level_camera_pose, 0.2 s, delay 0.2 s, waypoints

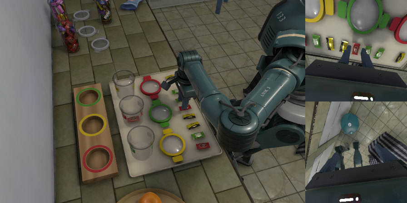R 321 578 1062, 0 100 0, 48 0 88, 110. L 114 721 595, 0 100 -1, -26 1 97, 31. Base. Camera 772, 0 77 64, 100 0 0
R580645516500600500548500588110 L529680399500600499474501597031 B500500500

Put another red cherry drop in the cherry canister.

L532683400500600499474501597031
